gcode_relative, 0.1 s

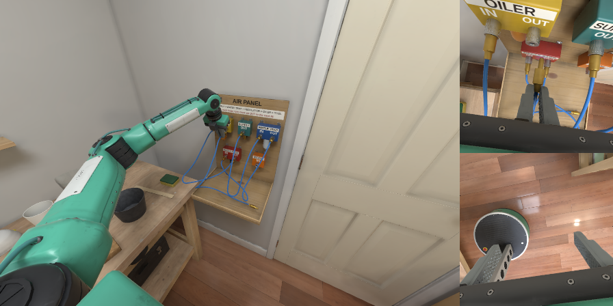R 370 -443 306, 0 0 -100, 0 -100 0, 110. L 756 383 338, 43 0 -90, 0 -100 0, 9. Base. Head 26 32. Camera 136 39 668, 77 37 -53, 43 -90 0

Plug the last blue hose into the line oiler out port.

T2 G91 G1 X3.2 Y5.3 Z0.7 A-0.2 B-0.6 C0.0 S0.4
